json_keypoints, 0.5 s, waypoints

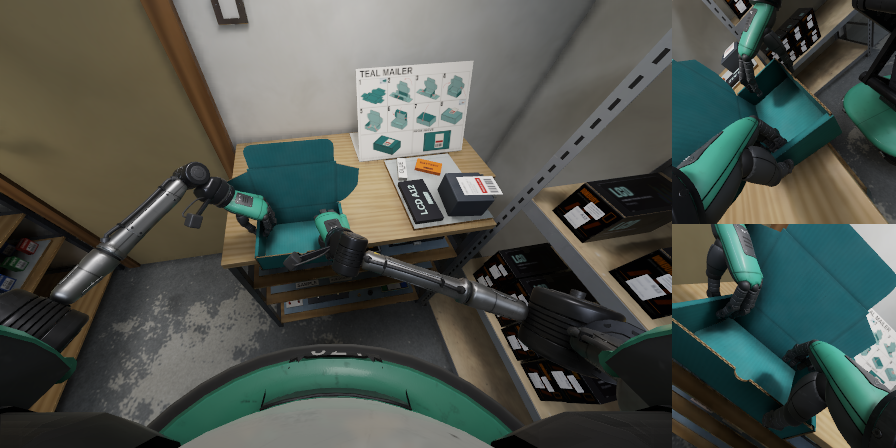R 418 31 880, 21 7 -97, 94 26 22, 83, tips 15 -2 125, 21 96 126, 4 96 125, -12 96 122, -27 96 107. L 450 214 867, -1 6 -100, -9 99 6, 6, tips 15 -40 123, 21 -60 126, 4 -61 126, -13 -60 121, -28 -58 109. Base. Head 0 53. Camera 86 0 1409, 58 0 -81, 0 -100 0
{"right": {"points": [392.3, 22.7, 996.5, 369.3, 17.4, 868.1, 466.2, 44.4, 891.0], "thumb": [15.2, -2.3, 124.5], "index": [20.8, 95.7, 125.6], "middle": [4.1, 96.0, 125.0], "ring": [-12.2, 96.3, 121.7], "little": [-27.1, 95.9, 106.6]}, "left": {"points": [451.2, 206.4, 986.7, 448.8, 226.2, 867.7, 451.2, 200.8, 866.2], "thumb": [15.3, -39.8, 123.4], "index": [20.8, -60.1, 125.7], "middle": [4.1, -60.7, 125.5], "ring": [-12.7, -59.5, 121.1], "little": [-27.8, -57.6, 109.4]}, "base": [0.0, 0.0, 0.000], "head": [-0.001, 0.918]}

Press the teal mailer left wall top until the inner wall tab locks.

{"right": {"points": [442.6, 9.1, 996.8, 419.7, 3.3, 868.4, 515.6, 32.6, 891.2], "thumb": [15.2, -1.4, 124.5], "index": [20.7, 95.9, 125.6], "middle": [4.1, 95.5, 125.0], "ring": [-12.2, 95.9, 121.7], "little": [-27.4, 96.4, 106.4]}, "left": {"points": [496.5, 192.5, 986.9, 494.4, 210.3, 867.8, 496.5, 189.8, 866.5], "thumb": [17.5, -49.8, 120.2], "index": [20.7, -50.2, 122.4], "middle": [4.0, -58.9, 124.9], "ring": [-12.6, -58.4, 120.7], "little": [-28.7, -56.8, 109.3]}, "base": [0.1, -0.2, 0.000], "head": [0.001, 0.917]}
